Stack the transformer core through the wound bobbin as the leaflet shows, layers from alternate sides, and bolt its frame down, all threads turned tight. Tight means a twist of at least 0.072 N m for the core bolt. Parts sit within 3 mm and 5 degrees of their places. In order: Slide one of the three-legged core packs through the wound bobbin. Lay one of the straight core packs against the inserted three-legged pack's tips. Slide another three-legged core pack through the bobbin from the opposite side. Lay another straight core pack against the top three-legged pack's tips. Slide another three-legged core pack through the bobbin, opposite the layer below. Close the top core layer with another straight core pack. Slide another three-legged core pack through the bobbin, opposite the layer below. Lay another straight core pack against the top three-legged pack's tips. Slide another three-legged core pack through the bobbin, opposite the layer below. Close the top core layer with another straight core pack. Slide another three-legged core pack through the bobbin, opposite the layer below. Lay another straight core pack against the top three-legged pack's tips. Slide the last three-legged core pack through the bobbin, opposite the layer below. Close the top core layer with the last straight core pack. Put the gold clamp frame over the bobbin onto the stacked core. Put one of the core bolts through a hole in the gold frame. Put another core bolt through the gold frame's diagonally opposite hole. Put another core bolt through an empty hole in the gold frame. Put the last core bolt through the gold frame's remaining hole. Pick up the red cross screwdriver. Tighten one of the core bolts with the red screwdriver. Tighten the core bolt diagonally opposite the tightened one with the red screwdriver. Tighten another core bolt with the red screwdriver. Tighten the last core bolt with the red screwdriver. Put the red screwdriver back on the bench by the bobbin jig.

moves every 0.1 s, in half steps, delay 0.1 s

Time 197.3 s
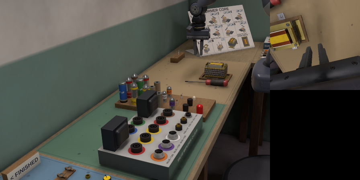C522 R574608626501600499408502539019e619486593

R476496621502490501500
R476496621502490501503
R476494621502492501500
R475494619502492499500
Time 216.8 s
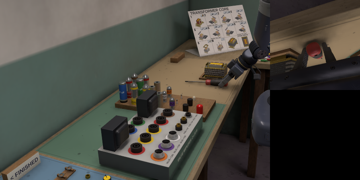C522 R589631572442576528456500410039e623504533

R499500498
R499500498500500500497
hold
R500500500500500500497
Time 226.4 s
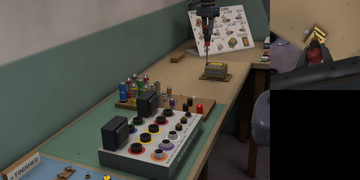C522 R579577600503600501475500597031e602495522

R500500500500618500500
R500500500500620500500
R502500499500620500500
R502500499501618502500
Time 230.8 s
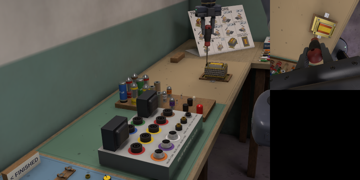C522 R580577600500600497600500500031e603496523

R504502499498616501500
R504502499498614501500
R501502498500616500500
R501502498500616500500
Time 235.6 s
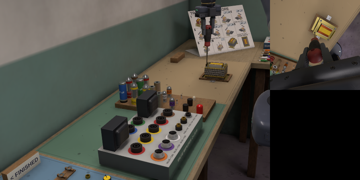C522 R580577600501600497599500517031e603497523

R503502497500622500500
R501502498498620501500
R502502499498622501500
R501502498498620501500
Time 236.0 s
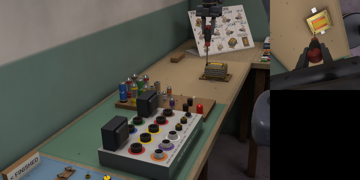C522 R580577600498600498567500426031e604496523

R501502498500622500500
R501502496500622500500
R501502498500620500500
R499502498498620501500
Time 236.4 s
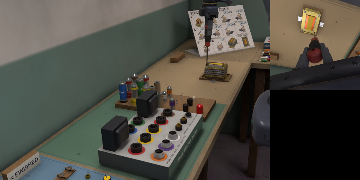C522 R580578600497600500483500402031e604494521

R499502498498620501500
R499502498500612500500
R499502498500570500500
hold
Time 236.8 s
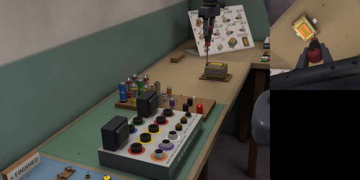C522 R580578600498600502420500440031e604494520

hold
hold
R502494499500452500500
R502488499502402499500
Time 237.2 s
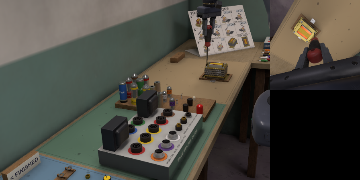C522 R580578600498600502416500446031e604494520

R502488499502380499500
R499494498502380499500
R500500500500382500500
R500500500500380500500
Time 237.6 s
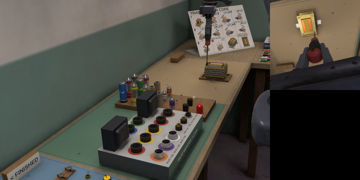C522 R580576600497600500487500401031e604494521

R502498499502380499500
R502496499502382499500
R499498498502380499500
R498500499500380500500
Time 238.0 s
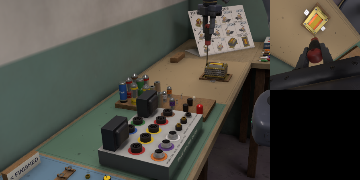C522 R580576600498600498561500421031e604495522

R498498501499380498500
R500498500502380499500
R499498498502378499500
R499498496502380499500
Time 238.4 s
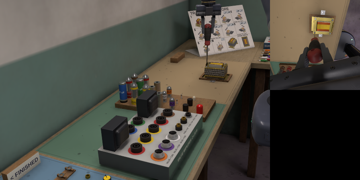C522 R580576600500600497600500509031e603496523

R499500496500380500500
R501498498500380500500
R501498498502382499500
R499498498502380499500
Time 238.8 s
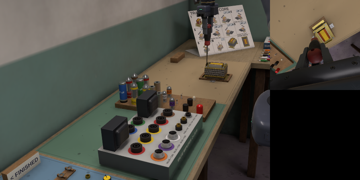C522 R580576600502600498564500577031e602496523

R499498498502380499500
R501500498502380499500
R501504496502380499500
R501510498502396499500
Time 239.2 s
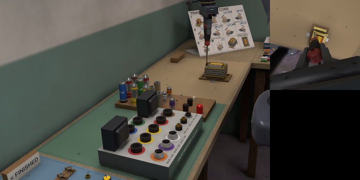C522 R579576600503600501480500598031e602495521

R502506499500478500500
R502502499500568500500
R500502500500612500500
R500502500500620500500
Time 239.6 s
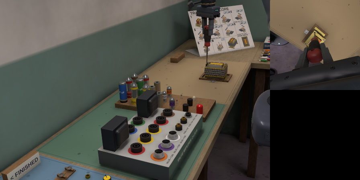C522 R579578600502600501462500592031e602495521

R502502499498622501500
R502502499498620501500
R502502499498622501500
R502502499500622500500
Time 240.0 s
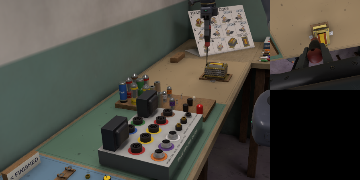C522 R579578600502600499557500582031e602496523

R502502499500622500500
R502502499498622501500
R502502499498622501500
R501502498500622500500
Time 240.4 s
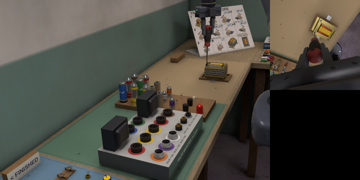C522 R580578600501600497599500517031e603496523

R501502498500622500500
R501502498498622501500
R502502499498620501500
R501502498500622500500
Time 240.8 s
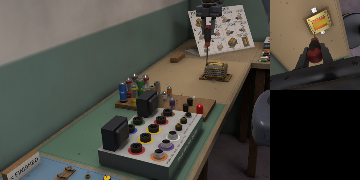C522 R580578600498600498567500425031e604496523

R501502498500622500500
R501502498500620500500
R501502498498620501500
R501502498498620501500
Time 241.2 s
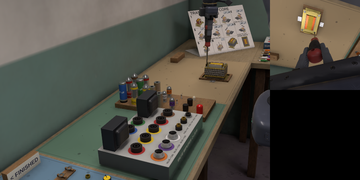C522 R580578600497600500484500401031e604495521

R499502498500622500500
R499502496500614500500
R499502498500570500500
R499502498500526500500
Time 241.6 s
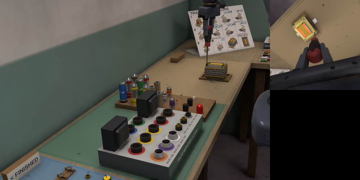C522 R580578600498600503416500446031e604494520

hold
hold
R502494499500450500500
R502488499500400500500
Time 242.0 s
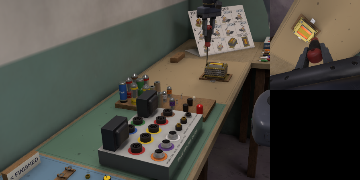C522 R580578600498600502416500446031e604494520

R502488499500382500500
R500494500502380499500
R500500500502382499500
R500498500500380500500
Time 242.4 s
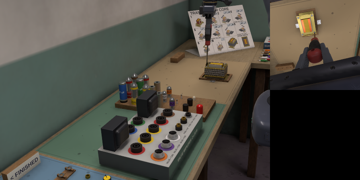C522 R580576600497600500477500403031e604494521

R500498500500380500500
R502498499502382499500
R501498498502380499500
R499498498502380499500
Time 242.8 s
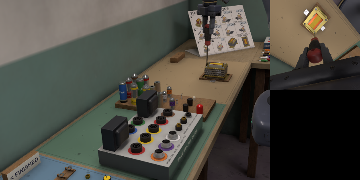C522 R580576600498600498570500428031e603496522

R498500501500382500500
R498500501500380500500
R499498498502378499500
R499496496502380499500
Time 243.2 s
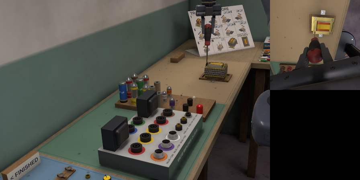C522 R580577601500600497599500510031e603496523

R499498496502382499500
R499500498502380499500
R501498498502380499500
R501498498501380498500
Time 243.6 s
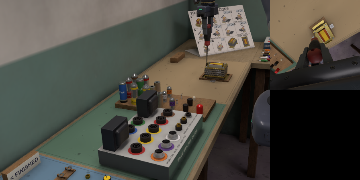C522 R579576600502600499554500584031e602496522

R501498498501380498500
R501500498500382500500
R501504498500382500500
R501510498502396499500
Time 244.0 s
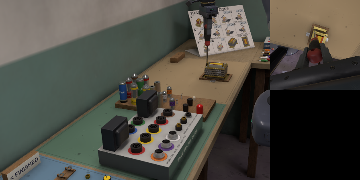C522 R579577600503600501479500598031e602495521

R499506498500480500500
R500502500500570500500
R500502500500610500500
R502502499500620500500
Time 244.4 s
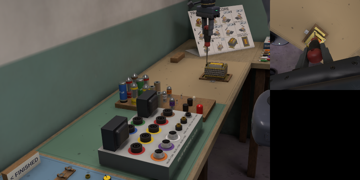C522 R579578600503600501473500596031e602495522

R502502499500622500500
R502502499500622500500
R502502499500620500500
R502502501498622501500
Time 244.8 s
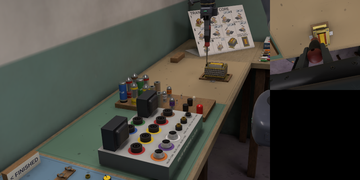C522 R579578600503600499548499588031e602496522

R502502501498622501500
R502502499500622500500
R503502497500620500500
R503502497500620500500
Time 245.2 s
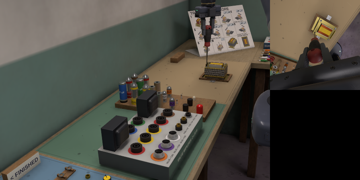C522 R580578600501600497599500517031e602497524

R502502499500620500500
R502502499498622501500
R501502498498622501500
R501502498500622500500
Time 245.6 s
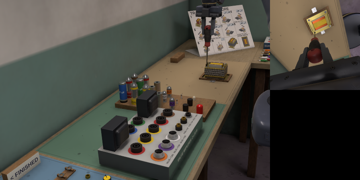C522 R580578600498600498575500434031e603496523

R501502498500622500500
R501502498498620501500
R501502498498620501500
R499502498500622500500
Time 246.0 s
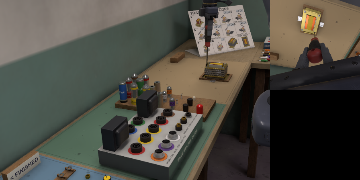C522 R580578600497600500483500401031e604495521

R499502496500622500500
R499502498498612501500
R499502498498570501500
R499502498500526500500
